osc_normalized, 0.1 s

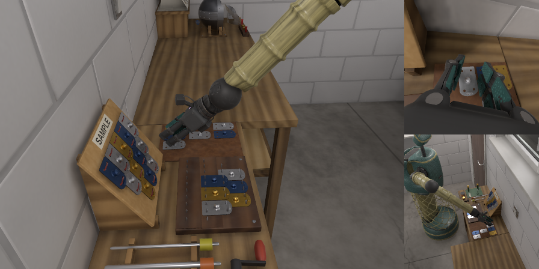R 941 -282 49, 69 23 -69, 32 -95 0, 40. Base. Camera 405 281 571, 49 -66 -57, -81 -58 -2

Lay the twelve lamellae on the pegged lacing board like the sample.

[0.001, -0.001, -0.019, 0.000, 0.000, 0.000, 0.29, 0.000, 0.000, 0.000]
